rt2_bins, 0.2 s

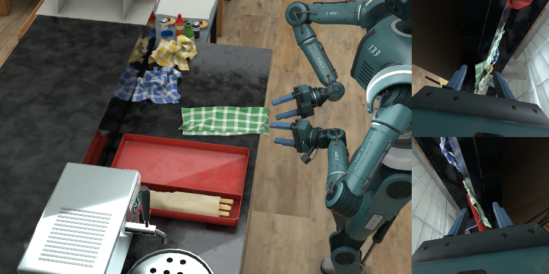R 379 -59 6, 91 31 -26, -27 0 -96, 55. L 375 62 5, 91 -32 -27, 28 1 96, 60. Base. Camera 393 1603 1359, 10 -73 -67, -99 -15 1

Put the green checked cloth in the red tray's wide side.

0 136 131 128 128 128 128 126 136 126 127 128 128 128 119 128 128 128
